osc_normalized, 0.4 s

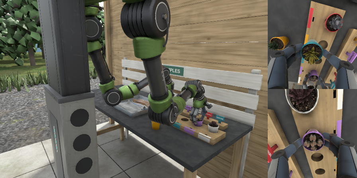R 614 -102 865, 1 0 -100, -100 9 -1, 49, tips 0 -32 145, 12 34 146, -12 34 147. L 558 104 933, 1 0 -100, 99 12 1, 49, tips 0 33 145, 12 -32 146, -12 -33 146. Base. Camera -288 -658 1320, 58 78 -25, 80 -60 -1

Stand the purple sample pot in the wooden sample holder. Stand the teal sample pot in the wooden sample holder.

[0.001, 0.003, 0.009, 0.000, 0.000, 0.000, 0.19, 0.000, -0.052, 0.011, 0.000, 0.040, 0.004, 0.000, 0.047, 0.004, 0.000, 0.000, 0.000, 0.000, 0.000, 0.000, 0.46, 0.000, 0.000, 0.000, 0.000, 0.000, 0.000, 0.000, 0.000, 0.000, 0.000, 0.000, 0.000]
